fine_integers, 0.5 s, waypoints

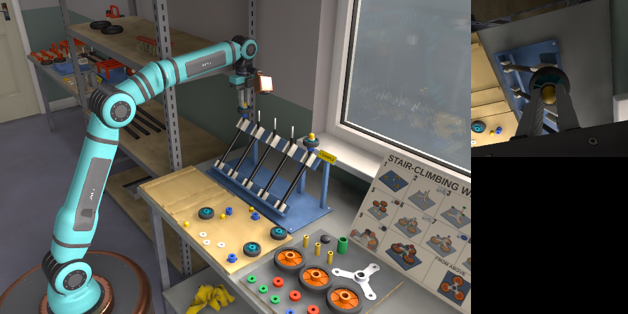R 182 796 279, 0 0 -100, 18 98 0, 16. Base. Camera 1237 -387 924, -60 63 -49, 74 68 -2
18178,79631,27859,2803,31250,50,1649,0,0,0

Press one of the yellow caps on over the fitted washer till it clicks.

18093,79626,28414,2801,31288,13,0,-3,-5,5
